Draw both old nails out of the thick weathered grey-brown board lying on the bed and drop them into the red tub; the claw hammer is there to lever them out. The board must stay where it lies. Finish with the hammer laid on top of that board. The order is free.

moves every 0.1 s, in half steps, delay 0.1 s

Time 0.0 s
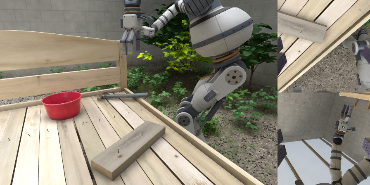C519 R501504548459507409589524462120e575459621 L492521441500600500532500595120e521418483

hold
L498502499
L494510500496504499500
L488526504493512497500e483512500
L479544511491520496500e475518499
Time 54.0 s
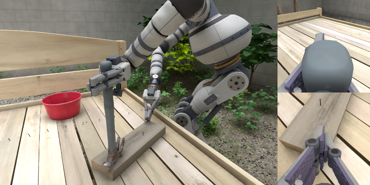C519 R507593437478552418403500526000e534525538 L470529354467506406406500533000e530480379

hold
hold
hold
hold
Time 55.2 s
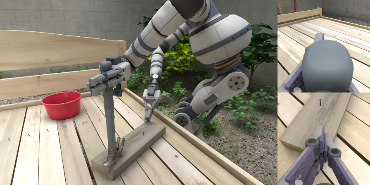C519 R507593437478552418403500526000e534525538 L470529354467506406406500533000e530480379

hold
hold
hold
hold
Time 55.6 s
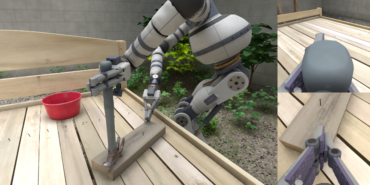C519 R507593437478552418403500526000e534525538 L470529354467506406406500533000e530480379

hold
R500520500 L495504485507500498500
R500524500 L489506472512500496500
L487506467513500494500
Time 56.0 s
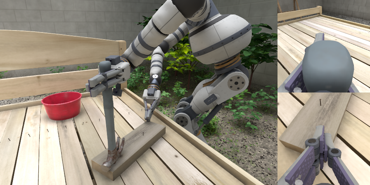C519 R507593437478552417403500526000e534525539 L469530351467510406406499533000e530479378

L489508468515500495500
L491508473512500496500
L493506480508502497500
L493504478
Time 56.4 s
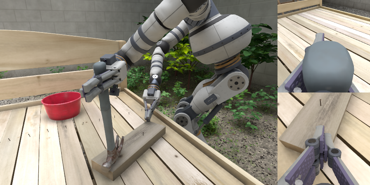C519 R507593437478552417403500526000e535526538 L468531348467518407406500533000e532476378

R502524501504500500500 L492504476e499486502
R504524506 L494504481e497492501
hold
hold
